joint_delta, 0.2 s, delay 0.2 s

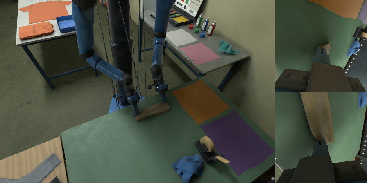R joints -34 -23 104 -32 -47 -41, 400 -102 183, 69 0 -72, 72 1 69, 3. L joints -32 -25 105 -31 -46 138, 395 115 185, 69 1 -72, 72 1 69, 3. Torso joints 800. Base. Camera 834 -309 1007, -56 27 -78, 42 91 2

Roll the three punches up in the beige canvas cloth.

R464477506444509571499 L463481499435512579499 B500500500
